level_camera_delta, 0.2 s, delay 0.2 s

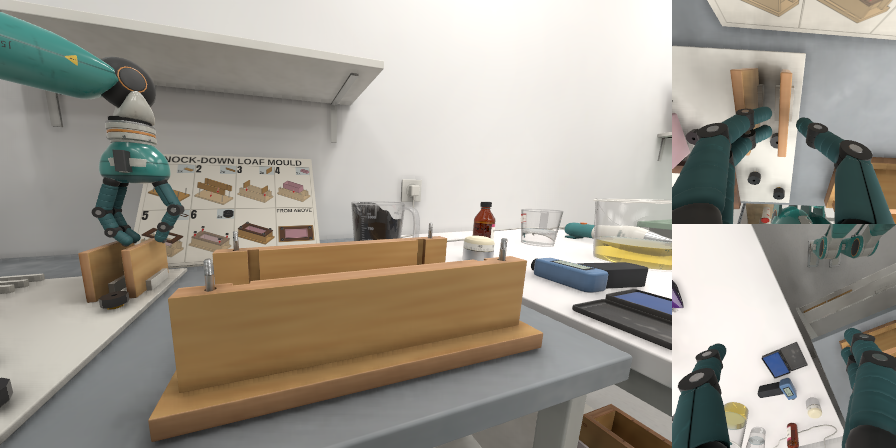R 392 -85 76, 1 100 0, -99 1 13, 126, tips 0 -75 146, 12 74 147, -12 74 147. L -326 74 376, -1 100 0, 97 0 26, 27, tips 0 23 146, 12 -21 147, -12 -21 147. Base. Head 7 9. Camera 172, 0 15 99, 100 0 0

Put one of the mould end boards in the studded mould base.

R500500500 L500518499500500500499t500500500i500500500m500500500 B500500500 E499500
